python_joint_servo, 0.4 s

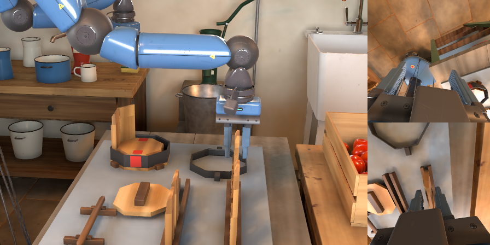R joints 31 30 59 0 -89 -86, 537 -485 129, 0 0 -100, 82 -57 0, 27. L joints -7 20 89 0 -109 27, 545 157 203, 0 0 -100, 34 -94 0, 94. Torso joints 825. Base. Camera -122 -1425 603, 46 82 -34, 88 -48 1
right.servo_j([0.532, 0.524, 1.035, -0.001, -1.559, -1.502])
right.gripper.move(0.027)
left.servo_j([-0.125, 0.341, 1.554, 0.000, -1.899, 0.475])
left.gripper.move(0.094)
torso.move(0.825)
base.move(0.000, 0.000, 0.000)

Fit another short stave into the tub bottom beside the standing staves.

right.servo_j([0.532, 0.525, 1.028, -0.001, -1.552, -1.501])
right.gripper.move(0.000)
left.servo_j([-0.126, 0.342, 1.552, 0.000, -1.899, 0.475])
